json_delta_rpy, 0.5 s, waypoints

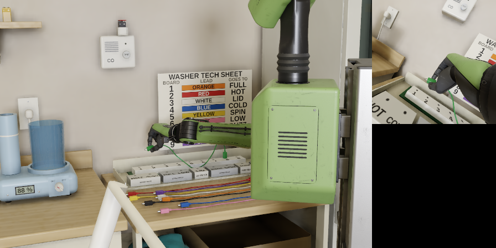R 558 -633 124, 52 -36 -78, 56 -54 63, 2, tips 17 36 123, 16 61 125, 7 44 66, -10 42 59. Base. Camera 23 1054 542, 23 -95 -19, -97 -23 -1

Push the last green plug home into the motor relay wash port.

{"arm": {"position": {"x": -60.2, "y": -37.1, "z": 9.4}, "rotation": {"roll": -18.7, "pitch": 25.8, "yaw": -17.6}, "grip": 0.00, "thumb": {"thumb_x": -0.2, "thumb_y": 1.9, "thumb_z": -0.1}, "index": {"index_x": 0.2, "index_y": -2.0, "index_z": -0.3}, "middle": {"middle_x": 0.0, "middle_y": 0.1, "middle_z": 0.2}, "ring": {"ring_x": 0.0, "ring_y": 0.0, "ring_z": 0.1}}, "base": {"forward": -0.1, "left": 0.0, "turn_left": 0.0}}
